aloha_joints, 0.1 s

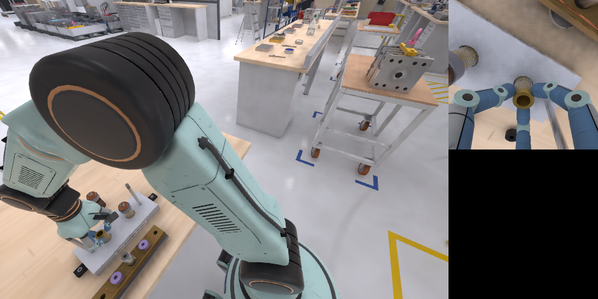R joints -14 15 108 -3 47 -67, 423 111 928, 1 0 -100, 11 99 0, 24, tips 0 -20 146, 17 10 146, -18 10 146. Torso joints 216. Base. Head -66 45. Camera 8 135 1467, 29 -65 -70, -92 -40 0
[-0.251, 0.256, 1.882, -0.057, 0.827, -1.170, 0.17, 0.000, -0.020, 0.146, 0.017, 0.010, 0.146, -0.018, 0.010, 0.146, 0.216, 0.000, 0.000, 0.000, -1.156, 0.777]

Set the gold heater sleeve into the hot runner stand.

[-0.251, 0.254, 1.882, -0.057, 0.829, -1.170, 0.25, 0.000, -0.028, 0.146, 0.024, 0.014, 0.146, -0.025, 0.014, 0.146, 0.216, 0.000, 0.000, 0.000, -1.156, 0.777]
